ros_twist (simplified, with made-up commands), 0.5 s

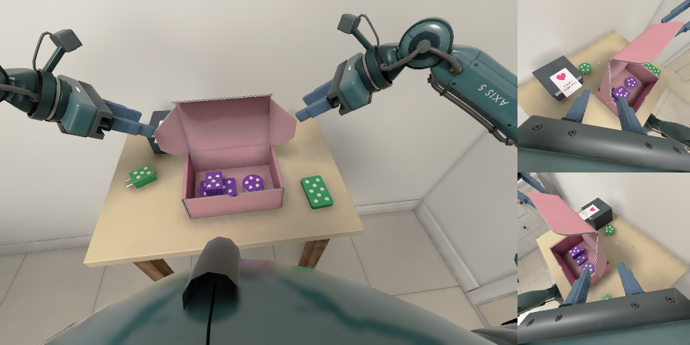R 502 -165 211, 35 63 -69, 87 -49 0, 49. L 497 163 210, 38 -61 -70, -84 -54 0, 49. Base. Head -8 50. Camera 105 -11 496, 64 -9 -77, -14 -99 0

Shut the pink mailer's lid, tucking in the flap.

right_twist: {linear: {x: 0.078, y: 0.006, z: -0.026}, angular: {x: 0.16, y: -0.33, z: 0.93}}
right_gripper: {position: 0.049}
left_twist: {linear: {x: 0.078, y: -0.001, z: -0.024}, angular: {x: -0.16, y: -0.35, z: -0.94}}
left_gripper: {position: 0.049}
cmd_vel: {linear: {x: 0.000, y: 0.000}, angular: {z: 0.000}}
head: {pan: 0.00, tilt: 0.00}
